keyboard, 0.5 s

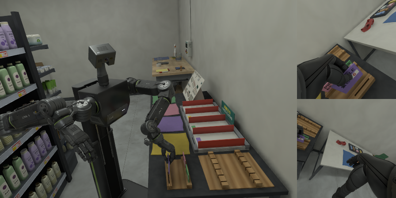R -272 406 555, 0 100 0, 85 0 -52, 81, tips 13 -10 103, 18 89 104, 3 90 105, -11 90 102, -24 88 86. L 39 655 770, -3 99 -14, -97 0 24, 0, tips 15 -35 104, 19 -46 105, 4 -44 105, -11 -40 102, -23 -43 92. Base. Camera 782, -4 37 93, 100 10 0

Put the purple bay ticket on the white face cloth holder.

L> d1 r6 w3 thumb -1 0 1 ring 0 1 0
